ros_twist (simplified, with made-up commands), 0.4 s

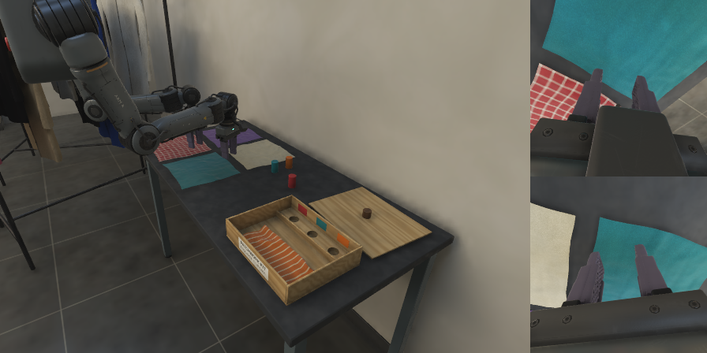R 498 -99 855, 0 0 -100, -90 -43 -1, 40. L 421 66 856, 0 0 -100, -91 -42 0, 40. Base. Camera -23 -1171 1402, 48 73 -48, 84 -54 1

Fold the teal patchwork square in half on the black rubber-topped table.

right_twist: {linear: {x: -0.121, y: 0.013, z: -0.011}, angular: {x: 0.00, y: 0.02, z: -0.55}}
right_gripper: {position: 0.040}
left_twist: {linear: {x: -0.027, y: 0.042, z: -0.011}, angular: {x: 0.00, y: 0.00, z: -0.54}}
left_gripper: {position: 0.040}
cmd_vel: {linear: {x: 0.000, y: 0.000}, angular: {z: 0.000}}
